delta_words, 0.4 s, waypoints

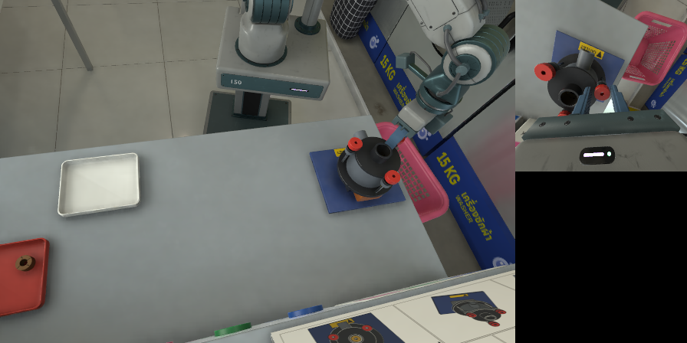R 362 507 363, 1 100 0, 78 0 63, 35. Camera 1463, 10 88 46, 99 -11 0

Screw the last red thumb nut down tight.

R right 2 away 1 tipaway 0 close 35
